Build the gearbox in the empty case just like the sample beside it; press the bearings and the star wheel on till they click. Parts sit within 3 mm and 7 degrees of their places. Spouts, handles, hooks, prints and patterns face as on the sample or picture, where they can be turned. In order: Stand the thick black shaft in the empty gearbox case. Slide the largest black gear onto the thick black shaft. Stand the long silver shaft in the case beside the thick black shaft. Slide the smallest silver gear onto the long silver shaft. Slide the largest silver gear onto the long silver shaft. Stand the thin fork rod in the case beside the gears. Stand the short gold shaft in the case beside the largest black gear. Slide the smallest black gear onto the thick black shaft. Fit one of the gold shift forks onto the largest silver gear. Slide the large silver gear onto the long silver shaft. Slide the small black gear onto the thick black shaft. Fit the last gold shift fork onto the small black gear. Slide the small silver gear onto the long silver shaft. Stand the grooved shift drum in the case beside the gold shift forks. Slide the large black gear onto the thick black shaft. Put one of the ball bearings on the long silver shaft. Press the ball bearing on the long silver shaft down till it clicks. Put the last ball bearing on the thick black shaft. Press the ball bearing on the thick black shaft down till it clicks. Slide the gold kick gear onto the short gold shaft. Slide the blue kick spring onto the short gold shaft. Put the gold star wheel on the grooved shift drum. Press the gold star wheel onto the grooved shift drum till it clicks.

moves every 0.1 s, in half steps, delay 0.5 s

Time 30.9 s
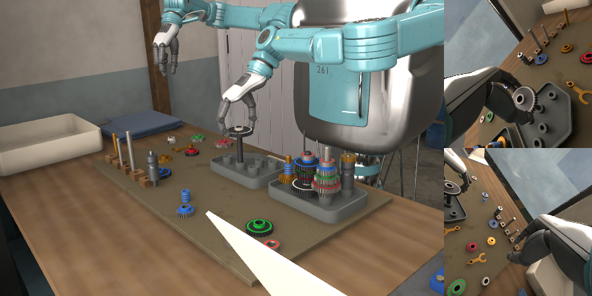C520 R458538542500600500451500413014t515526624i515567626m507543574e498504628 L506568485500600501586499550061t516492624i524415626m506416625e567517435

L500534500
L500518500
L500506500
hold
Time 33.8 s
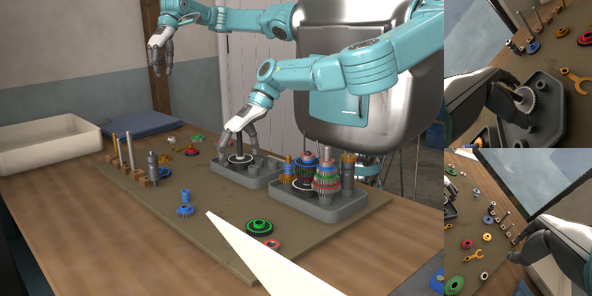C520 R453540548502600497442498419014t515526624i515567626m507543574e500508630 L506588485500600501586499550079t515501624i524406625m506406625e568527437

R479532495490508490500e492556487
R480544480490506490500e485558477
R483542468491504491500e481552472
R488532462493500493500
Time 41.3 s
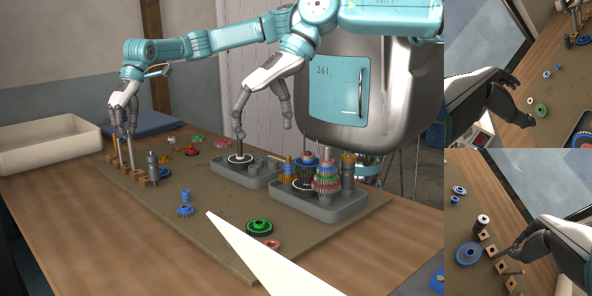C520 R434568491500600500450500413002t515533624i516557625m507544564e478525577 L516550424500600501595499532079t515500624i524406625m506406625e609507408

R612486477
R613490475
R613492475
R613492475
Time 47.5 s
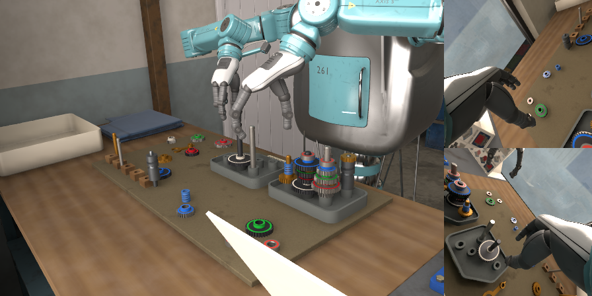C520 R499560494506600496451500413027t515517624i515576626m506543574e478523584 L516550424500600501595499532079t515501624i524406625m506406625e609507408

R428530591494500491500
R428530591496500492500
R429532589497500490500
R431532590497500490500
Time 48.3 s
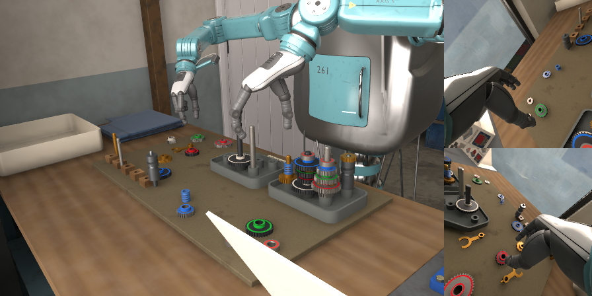C520 R470573531519598489451500413027t515517624i515576626m506543574e496516626 L516550424500600501595499532079t515500624i524406625m506406625e609507408

R480552528
R492538511
R498520503
hold
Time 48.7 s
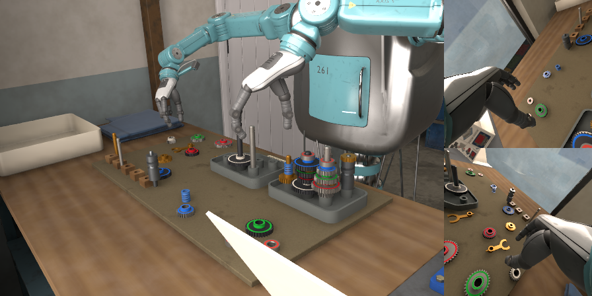C520 R456580550525596486450500413027t515517624i515576626m506543574e500514630 L516550424500600501595499532079t515501624i524406625m506406625e609507408

R500502500
hold
hold
hold
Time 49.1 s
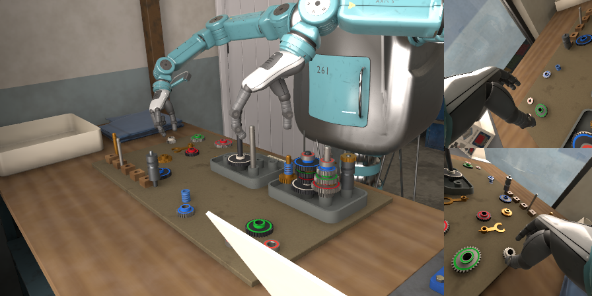C520 R451590557527595485451500413027t515517624i515576626m506543574e498517628 L516550424500600500595499532079t515500624i524406625m506406625e609507408

R501502498
R501506498
R500512500
R502512501
R502512501
R503512500
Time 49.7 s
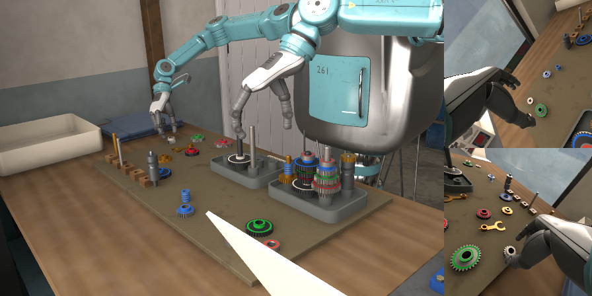C520 R451591557527595485451500413027t515517624i515576626m506543574e498517628 L516550424500600500595499532079t515500624i524406625m506406625e609507408

R501512498
R500512500
R500512500
R500512500
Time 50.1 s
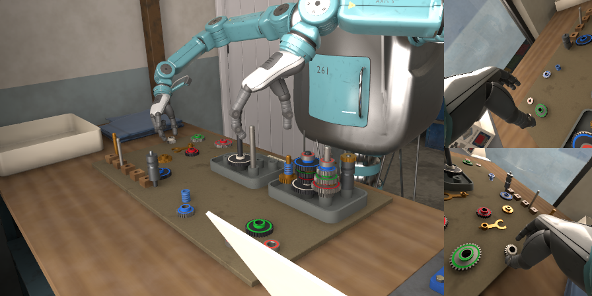C520 R451593557527595485451500413027t515517624i515576626m506543574e497518628 L516550424500600500595499532079t515500624i524406625m506406625e609507408

R500512500
R500500500
hold
hold
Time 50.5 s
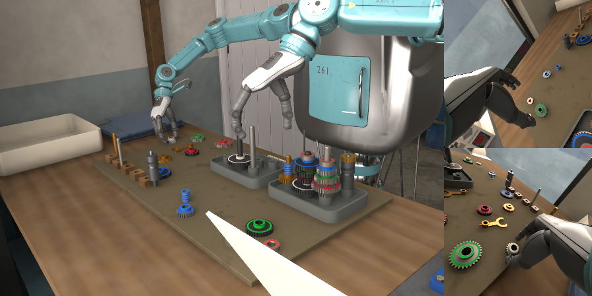C520 R451596557527595485451500413027t515517624i515576626m506543574e497519627 L516550424500600500595499532079t515500624i524406625m506406625e609507408

hold
hold
hold
R500502503t500502500i500498500
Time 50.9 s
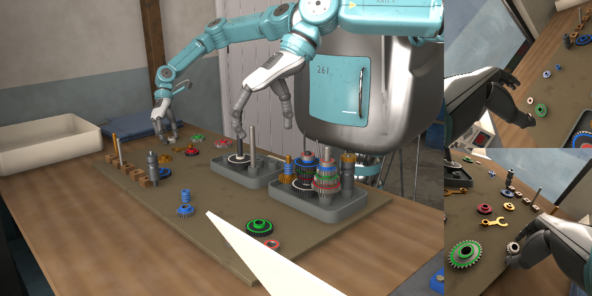C520 R451597557527595485451500413028t515517624i515576626m506543574e497519627 L516550424500600500595499532079t515500624i524406625m506406625e609507408

R500502503498502499500t500505500i500494500
Rt500505500
Rt500505500i500494500
Rt500505500i500494500
Ri500494500
Rt500505500i500493500
Rt499505500i500492499
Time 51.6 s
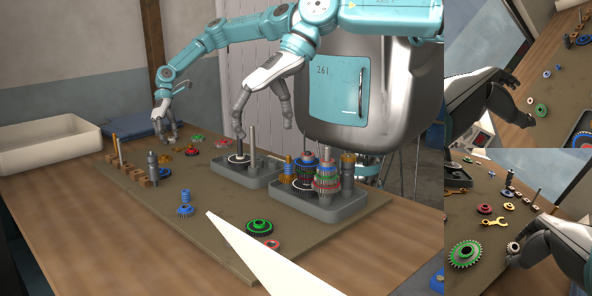C520 R451597557527595485451500413026t515518624i515575626m506543574e497519627 L516550424500600501595499532079t515501624i524406625m506406625e609507408

Rt499505500i500492499
Rt500505500
R500502500t500504499i501494499
Rt501509498i502489497m500500497
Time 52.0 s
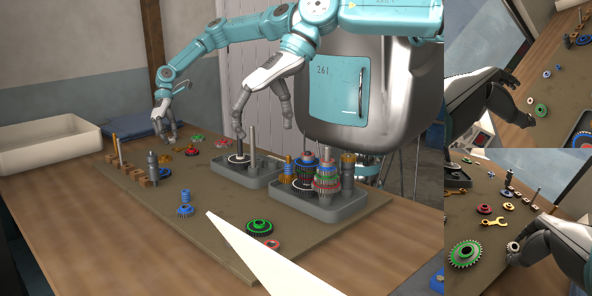C520 R451596558527595484450500413019t516522625i515569626m506543574e497519627 L516550424500600501595499532079t515501624i524406625m506406625e609507408

Rt501513496i503485495
Rm500500497
Rt500515496i502485495m500500497
Rt500511498i501490497m500500497
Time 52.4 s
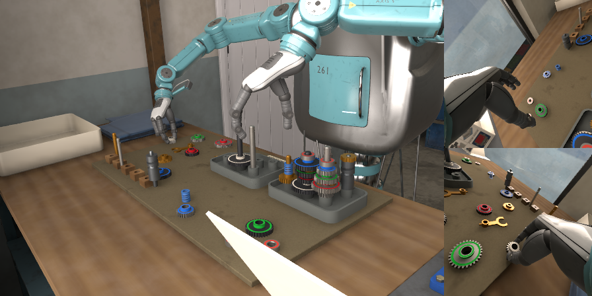C520 R451596558527595484450500413013t515526625i515564626m506543574e497519627 L516550424500600501595499532079t515500624i524406625m506406625e609507408

Rt500509498i500491498m500500497
R500492500t500511498i501489497m500500497
R500480500t501513497i502487496m500500497
R506460492t501512498i502489497m500500497
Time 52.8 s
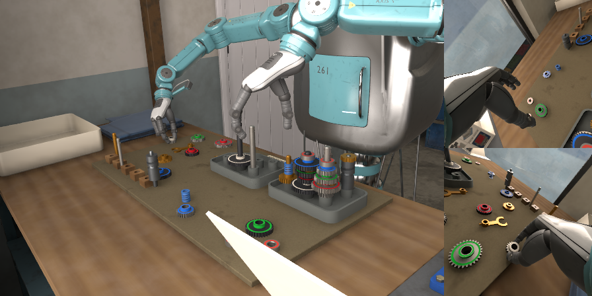C520 R451597558527595484450500413013t516526624i516563626m506544571e497519627 L516550424500600501595499532079t515501624i524406625m506406625e609507408

R516440477t501508498i501493498m500500497
R530434458m500501498
R547442438t501509498i501492498m500501500
R559452421t501510498i501490498m500501500
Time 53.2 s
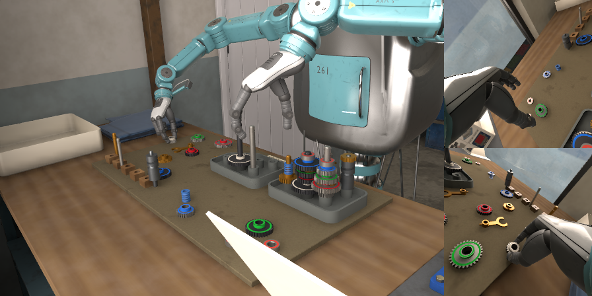C520 R451596558527595484450500413013t515525624i515563626m506544567e497519627 L516550424500600501595499532079t515501624i524406625m506406625e609507408

R563460415t501511498i502489497
R564464413t501512497i502487496m500500499
R564468413t501514497i502486496
R564468413t501515496i502485495
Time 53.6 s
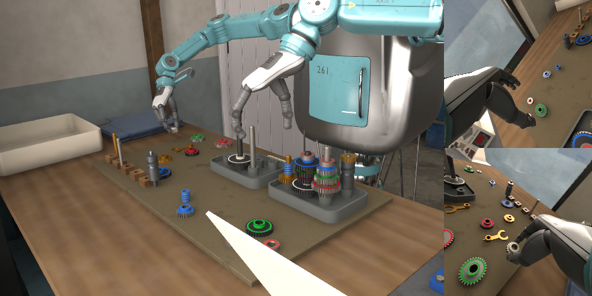C520 R456584552527595484450500413013t515525624i515563626m506544564e499515630 L516550424500600500595499532079t515500624i524406625m506406625e609507408

R564468413
R566468414e464518447
R564468413498500499500i502487496
R564468413
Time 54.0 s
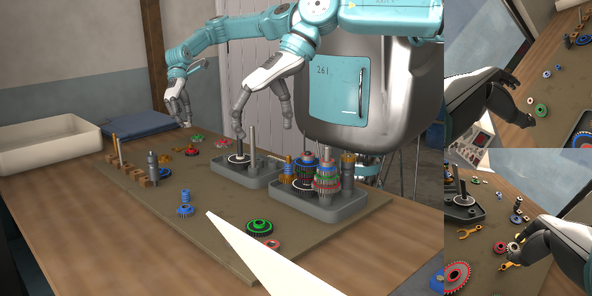C520 R470575532527595485450500413013t515526624i515563626m507545563e496517626 L516550424500600500595499532079t515500624i524406625m506406625e609507408

R564468413
R564468413
R566468414
R566468414e473506390
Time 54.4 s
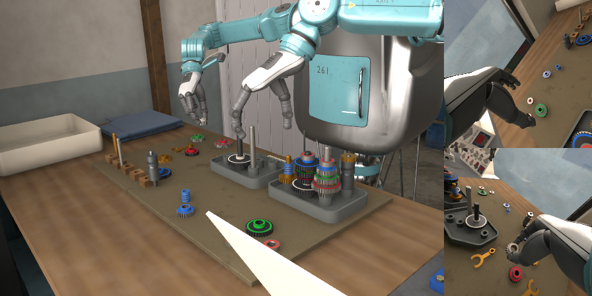C520 R482569516527595484450500413011t515527624i515562625m507545563e491520619 L516550424500600500595499532079t515500624i524406625m506406625e609507408

R566468414
R561474418
R555484426t502512497i502488496
R541498446t502511498i502489497
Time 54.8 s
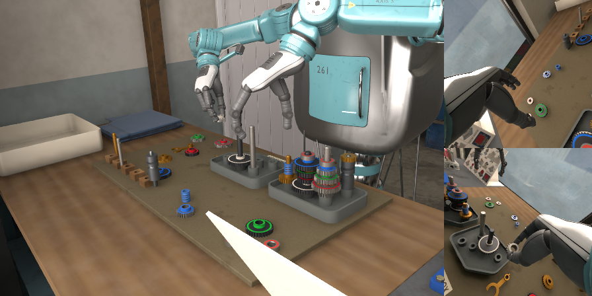C520 R495563498527595484450500413011t515527624i515562626m507545563e483525602 L516550424500600500595499532079t515500624i524406625m506406625e609507408

R524510470t501507499i501493498
R508514489i501494499
R501510498m500500501
R500506500i501494498
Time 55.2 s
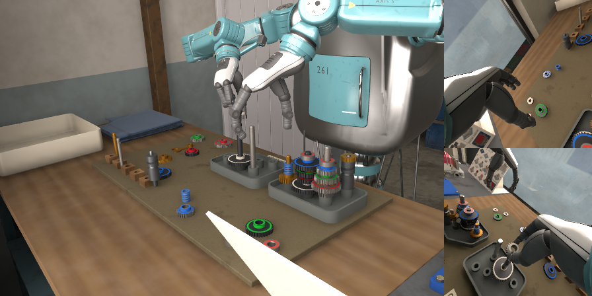C520 R508557481527595484450500413011t515527624i515562626m507545563e478526579 L516550424500600500595499532079t515500624i524406625m506406625e609507408

Rt501506499i501493498m500500502
hold
hold
hold
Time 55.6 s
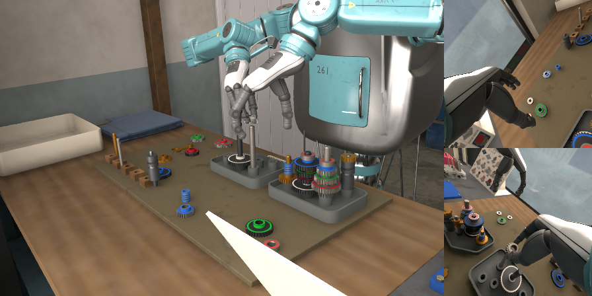C520 R513559475527595484450500413012t516527625i515563626m507545563e479528569 L516550424500600500595499532079t515501624i524406625m506406625e609507408

hold
R500500497507500497500
R498502496516500492500
R497504493523500489500
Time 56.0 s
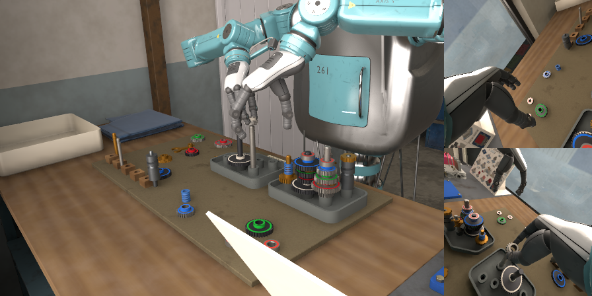C520 R513559475527595484450500413012t516526625i516563626m507544565e479529569 L516550424500600500595499532079t515501624i524406625m506406625e609507408

R497504493525500489500
R499506494521500491500
R500508497
R500510500
R500510503
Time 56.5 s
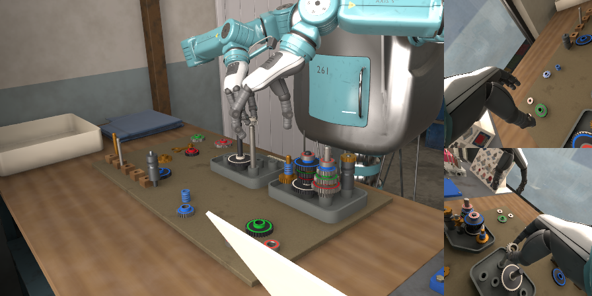C520 R513560475530595489450505413012t516526625i516563626m507545565e479528567 L516550424500600500595499532079t515501624i524406625m506406625e609507408

R500506500
hold
hold
hold
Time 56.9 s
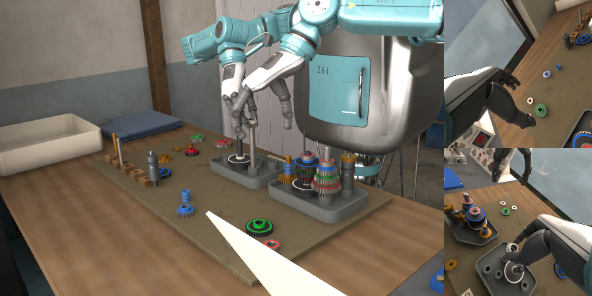C520 R513561474536593502451520415012t516526625i516563626m507545565e480526561 L516550423500600500595499532079t515500624i524406625m506406625e609507408

R500516500
R500536500e501512506
R499556502
R499568502
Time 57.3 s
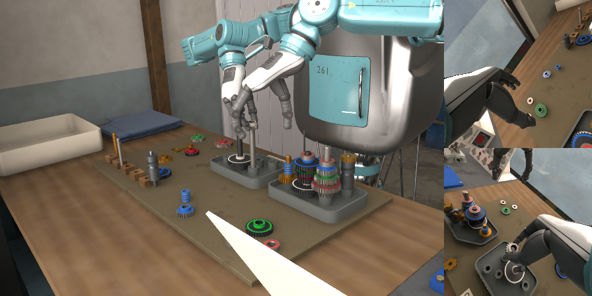C520 R513562474536593502451520415012t516526625i516563626m507545565e480527561 L516550424500600500595499532079t515500624i524406625m506406625e609507408

R502574501
R500574500
R500564500
R500550500
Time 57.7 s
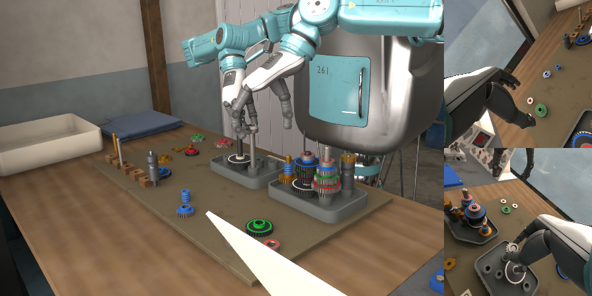C520 R513567474536593502451520415012t516526625i516563626m507545565e480529562 L516550424500600501595499532079t515500624i524406625m506406625e609507408

R502532501
R500518500
R500508500
Rt500507498
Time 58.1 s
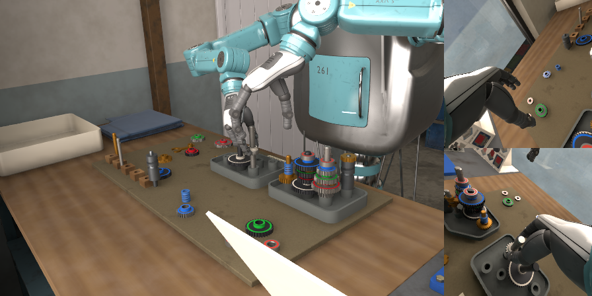C520 R513580474536593502451520415012t516526625i516562626m507545565e482535564 L516550424500600501595499532079t515500624i524406625m506406625e609507408

Rt500509498i501493498
Rt500511497i501492497m500500499
Rt500512497i501491497m500500498
Rt500513496i501490497
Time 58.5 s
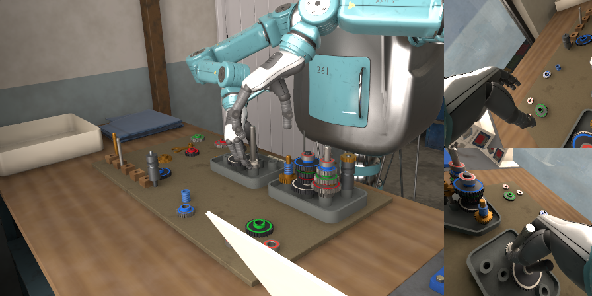C520 R513588474536593501451520415012t516526625i516562626m507545565e483539564 L516550424500600500595499532079t515501624i524406625m506406625e609507408

Rt501514496i502488497
R500500500t500507499i501494499
R500498500t500500501i501500500m500500501
R500498500t500499500i500501499
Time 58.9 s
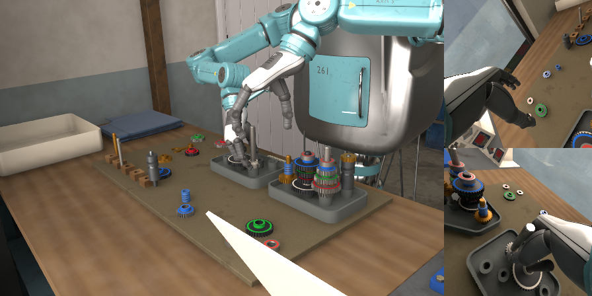C520 R513588474536593501451520415012t516526625i516562625m507545565e483539564 L516550424500600500595499532079t515500624i524406625m506406625e609507408

Rt500498500i499502500
Ri499502500
Rt500497500i500503500
Rt500493500i500509500m500500502
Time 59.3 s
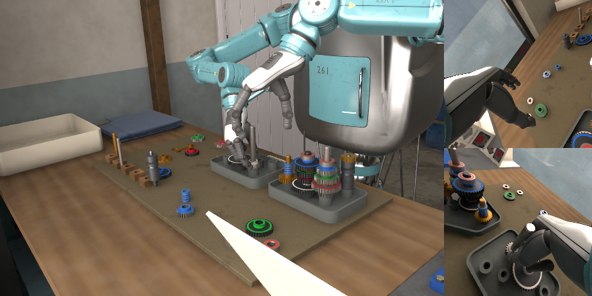C520 R513588474536593501451520415012t516526624i516562626m507544563e483539564 L516550424500600500595499532079t515500624i524406625m506406625e609507408

Ri500509500m500500504
Rm500500506
Rm500500506
Rm500500505
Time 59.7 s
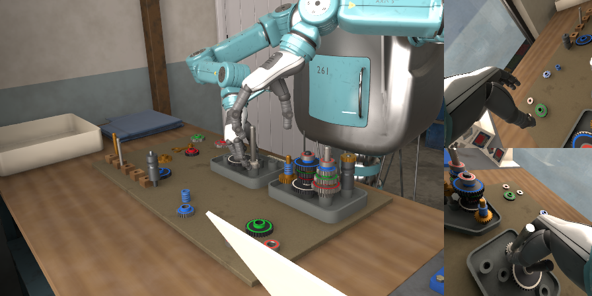C520 R513588474536593502451520415016t516524625i515565626m507545564e483539564 L516550424500600500595499532079t515501624i524406625m506406625e609507408

Rm500499504
hold
hold
R500482500
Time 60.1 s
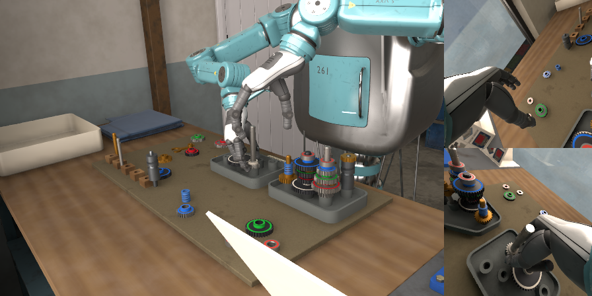C520 R513587474536593502451520415026t516518625i515574625m507544569e483539564 L516550424500600500595499532079t515501624i524406625m506406625e609507408

R500462500e492476497
R500440500e489464495
R500424500t500502500
R500412500
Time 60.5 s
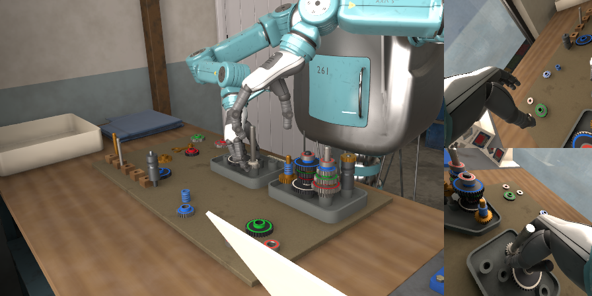C520 R513587474536593502451520415026t516517625i515574625m507543574e483539564 L516550424500600500595499532079t515500624i524406625m506406625e609507408

R500410500
R500420500t499501500
R500438500
R500464500
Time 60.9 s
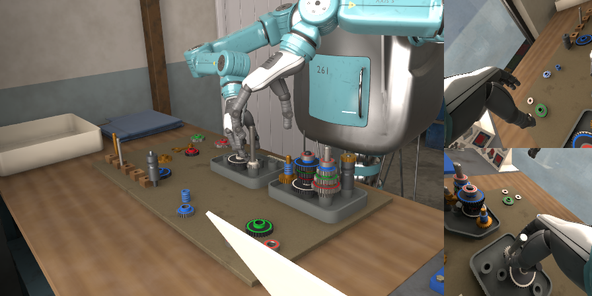C520 R513578474536593501451520415026t516517625i515574625m507543574e482535564 L516550424500600500595499532079t515500624i524406625m506406625e609507408

hold
hold
hold
Rt500499500i500502500m499500501
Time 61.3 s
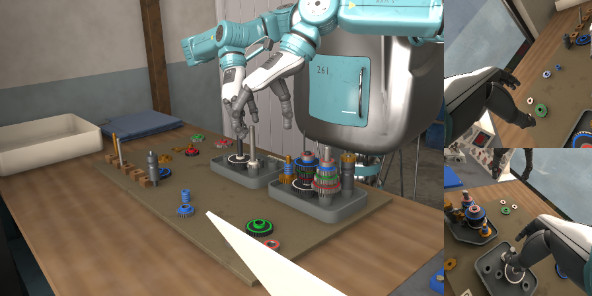C520 R513561474536593501451520415025t515519625i515574625m507543574e480527562 L516550424500600501595499532079t515501624i524406625m506406625e609507408

Rt500493501i501510502m499501512
Rt500482501i504517501m498510532
Rt500474499i505525499m499538547
Rt500475497i506520498m501560538
Ri505512498m502546519
Ri504506498m502527502
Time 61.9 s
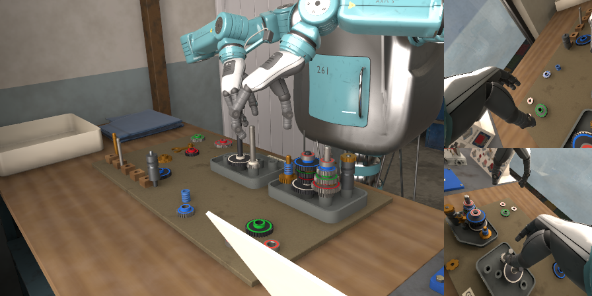C520 R513558474536593502451520415025t515519625i515574625m506543574e480524561 L516550424500600501595499532079t515500624i524406625m506406625e609507408

Ri502503499m501512499
hold
hold
Rm500501500
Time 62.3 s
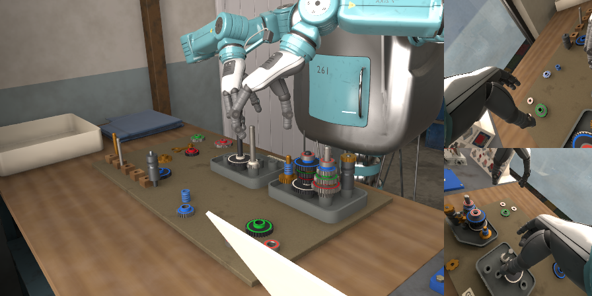C520 R513558474536593502451520415078t515495625i520600626m505576623e480524561 L516550424500600500595499532079t515500624i524406625m506406625e609507408

hold
Rt500507501i500495501m500498500
R496492512500494503500t500513502i500489501m500492500
R495486528499488504500t500515501i500485501m500487500
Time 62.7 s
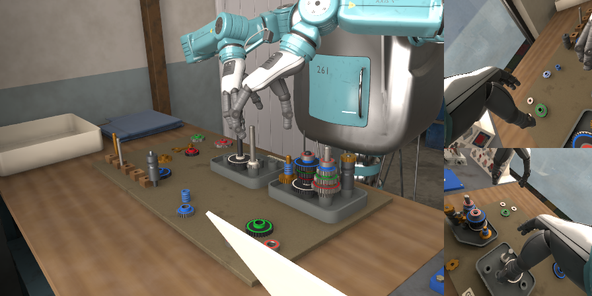C520 R513558474536593502451520415096t515488623i524606624m507606625e480524561 L516550424500600500595499532079t515500624i524406625m506406625e609507408

R487492552500480507500t500507500m500488500
R483508572499474509500t500505500i500495500m500495500e490494576
R480520584496468512500i500501500
R479528588496466512500t500507500i500498500m500498500
R481532589496466512500t500501500i500499500m500499500
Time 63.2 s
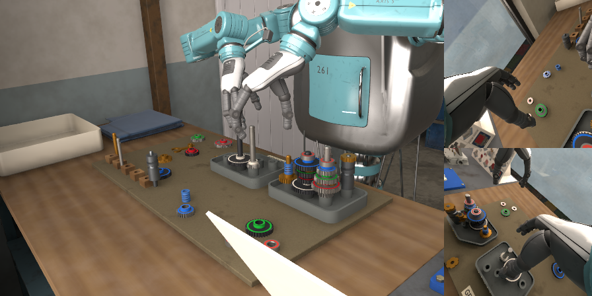C520 R512557476534594503453519414088t515496624i524597625m507601625e479524562 L516550423500600501595499532079t515501624i524406625m506406625e609507408

R482532588496466512500t500502500i500499500m500498500
R480532586496466512500t500498500m500498500
R479532588495466511500
R481532589495466511500
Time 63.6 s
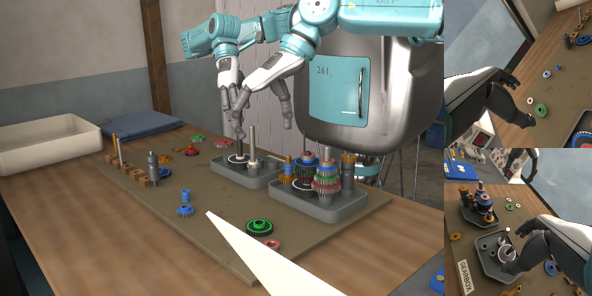C520 R508559491526596506470514406074t515503624i524591626m507593625e478523576 L516550424500600501595499532079t515501624i524406625m506406625e609507408

R481530589493466513500t500499500
R479532588492466511500
R479536588491466509500
R478548585491468509500
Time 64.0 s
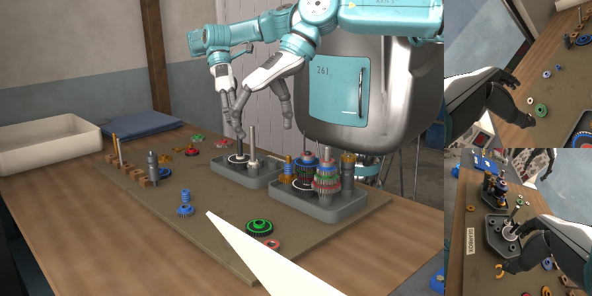C520 R504566509516598508492510401070t515505624i524589626m507591625e481524597 L516550424500600501595499532079t515501624i524406625m506406625e609507408

R480560579491470509500
R485566558495478507500
R490564535497486505500
R496548517
